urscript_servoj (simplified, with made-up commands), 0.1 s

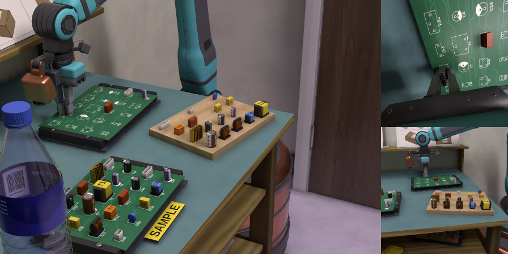R joints -1 2 104 0 73 -11, 672 15 889, 0 0 -100, -21 98 0, 15. Camera 1655 1109 1582, -72 -52 -46, -58 82 -2
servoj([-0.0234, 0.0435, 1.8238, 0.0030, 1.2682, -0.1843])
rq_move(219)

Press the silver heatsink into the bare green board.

servoj([-0.0227, 0.0432, 1.8259, 0.0027, 1.2659, -0.1849])
rq_move(184)
